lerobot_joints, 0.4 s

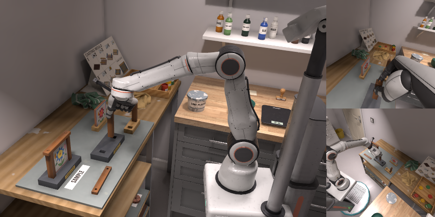R joints 5 10 107 -72 69 115, 629 -218 210, 39 -15 -91, -26 -96 5, 3, tips 22 49 176, 23 81 178, 9 64 89, -14 61 80, -31 59 72. Torso joints 501. Base. Camera 350 1090 981, 3 -87 -48, -100 -6 6
{"j1.pos": 5.5, "j2.pos": 10.3, "j3.pos": 106.5, "j4.pos": -71.9, "j5.pos": 69.5, "j6.pos": 115.3, "grip.pos": 2, "thumb_x.pos": 21.8, "thumb_y.pos": 48.6, "thumb_z.pos": 176.4, "index_x.pos": 22.8, "index_y.pos": 80.9, "index_z.pos": 177.9, "middle_x.pos": 9.2, "middle_y.pos": 64.2, "middle_z.pos": 88.9, "ring_x.pos": -14.3, "ring_y.pos": 61.2, "ring_z.pos": 79.6, "little_x.pos": -31.1, "little_y.pos": 59.3, "little_z.pos": 72.0, "t1.pos": 501.4, "forward.pos": 0.0, "left.pos": 0.0, "turn_left.pos": 0.0}

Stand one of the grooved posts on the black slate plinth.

{"j1.pos": -1.9, "j2.pos": 14.7, "j3.pos": 102.2, "j4.pos": -72.3, "j5.pos": 75.9, "j6.pos": 117.8, "grip.pos": 0, "thumb_x.pos": 22.7, "thumb_y.pos": 59.7, "thumb_z.pos": 173.1, "index_x.pos": 24.5, "index_y.pos": 70.1, "index_z.pos": 174.2, "middle_x.pos": 9.1, "middle_y.pos": 63.6, "middle_z.pos": 88.9, "ring_x.pos": -14.7, "ring_y.pos": 60.9, "ring_z.pos": 79.6, "little_x.pos": -30.3, "little_y.pos": 58.9, "little_z.pos": 72.6, "t1.pos": 501.4, "forward.pos": 0.0, "left.pos": 0.0, "turn_left.pos": 0.0}
